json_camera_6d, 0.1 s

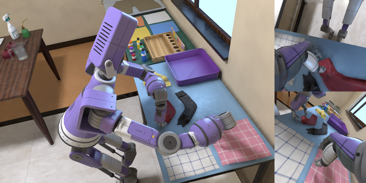R 389 213 1234, 13 74 66, -20 -63 75, 48, tips 15 15 124, 21 78 126, 4 79 125, -12 79 122. L 158 164 1420, 41 26 88, 32 -94 13, 33, tips 15 -23 124, 21 -70 126, 4 -71 125, -12 -71 121. Base. Camera 1876, -13 -74 -66
{"right": {"position": [0.389, 0.213, 1.234], "rotation": [-0.971, 0.231, -0.063, -0.199, -0.631, 0.750], "gripper": 0.048, "thumb": [0.015, 0.015, 0.124], "index": [0.021, 0.078, 0.126], "middle": [0.004, 0.079, 0.125], "ring": [-0.012, 0.079, 0.122]}, "left": {"position": [0.158, 0.164, 1.420], "rotation": [-0.857, -0.225, 0.464, 0.318, -0.939, 0.132], "gripper": 0.033, "thumb": [0.015, -0.023, 0.124], "index": [0.021, -0.070, 0.126], "middle": [0.004, -0.071, 0.125], "ring": [-0.012, -0.071, 0.121]}, "base": [0.000, 0.000, 0.000]}

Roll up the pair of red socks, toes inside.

{"right": {"position": [0.389, 0.213, 1.234], "rotation": [-0.971, 0.231, -0.063, -0.199, -0.631, 0.750], "gripper": 0.048, "thumb": [0.015, 0.015, 0.124], "index": [0.021, 0.078, 0.126], "middle": [0.004, 0.079, 0.125], "ring": [-0.012, 0.079, 0.122]}, "left": {"position": [0.159, 0.168, 1.424], "rotation": [-0.856, -0.221, 0.468, 0.311, -0.942, 0.123], "gripper": 0.031, "thumb": [0.015, -0.024, 0.124], "index": [0.021, -0.069, 0.126], "middle": [0.004, -0.071, 0.125], "ring": [-0.012, -0.071, 0.121]}, "base": [0.000, 0.000, 0.000]}
